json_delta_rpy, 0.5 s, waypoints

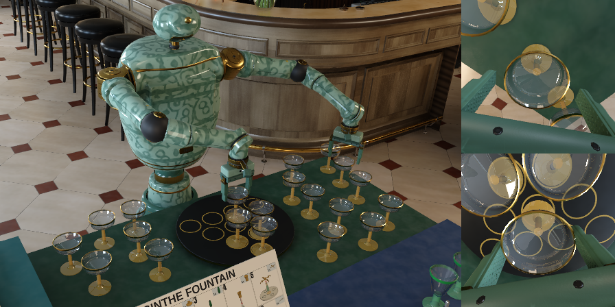R 442 40 153, -2 0 -100, 1 -100 0, 87. L 405 602 129, -3 1 -100, -88 -48 2, 110. Base. Camera 1699 -846 1136, -73 50 -47, 55 84 3

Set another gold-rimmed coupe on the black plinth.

{"right": {"position": {"x": 4.7, "y": -0.4, "z": -29.4}, "rotation": {"roll": 0.4, "pitch": 0.8, "yaw": 0.0}, "grip": 0.76}, "left": {"position": {"x": 0.4, "y": -0.8, "z": -22.8}}, "base": {"forward": -0.1, "left": 0.2, "turn_left": 0.0}}
